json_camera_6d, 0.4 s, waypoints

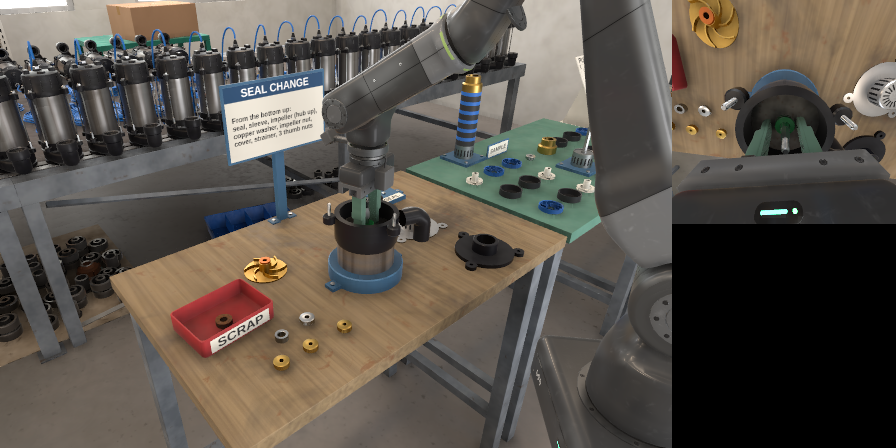R 56 -5 875, 1 87 49, 58 -40 71, 36. Camera 534, -1 -87 -49
{"arm": {"position": [0.056, -0.005, 0.875], "rotation": [-0.814, -0.274, 0.512, 0.580, -0.401, 0.709], "gripper": 0.036}}

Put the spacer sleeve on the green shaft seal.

{"arm": {"position": [0.050, -0.070, 0.831], "rotation": [-0.819, -0.271, 0.506, 0.574, -0.402, 0.714], "gripper": 0.036}}
